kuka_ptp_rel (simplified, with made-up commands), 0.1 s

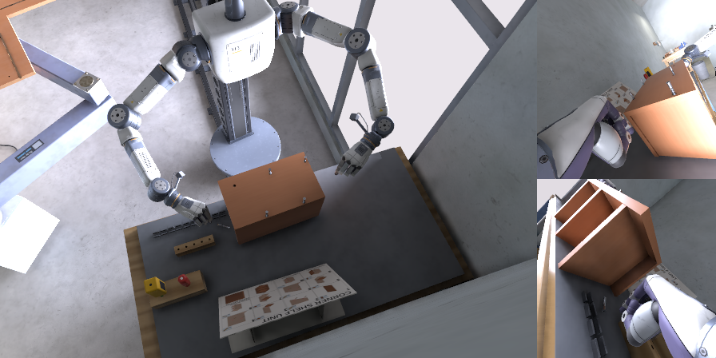R joints 28 68 -36 82 135 -32 -84, 618 -413 78, 52 21 -83, 59 62 52, 0, tips 21 44 80, 17 48 125, 6 43 74, -10 40 66, -22 39 60. L joints 105 24 -133 53 25 51 86, 719 80 222, 12 -55 -83, -33 77 -55, 0, tips 21 -44 80, 18 -48 125, 6 -44 74, -10 -40 66, -22 -38 59. Torso joints 710. Base. Camera 1126 -419 1412, -38 20 -90, 46 89 0

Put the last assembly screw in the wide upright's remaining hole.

R: PTP_REL {A1 2.52, A2 -2.01, A3 0.48, A4 -3.37, A5 -1.63, A6 -7.50, A7 -5.61}
L: PTP_REL {A1 0.04, A2 0.05, A3 0.00, A4 0.09, A5 0.00, A6 -0.03, A7 -0.02}
